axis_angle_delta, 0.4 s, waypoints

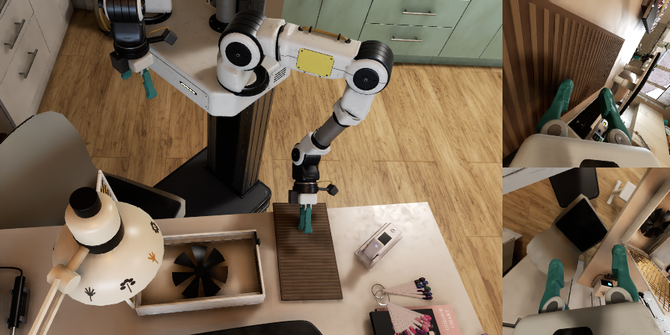R 272 53 358, 0 0 -100, 0 100 0, 72. L 113 488 40, 56 56 -61, 43 43 79, 39. Camera 634 644 984, -48 -33 -81, -67 74 9

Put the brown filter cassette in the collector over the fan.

right position: 0.0 0.1 0.0
left position: -2.2 -2.2 -0.3; rotation: -0.70 0.69 0.18 0.4; gripper: 4.0
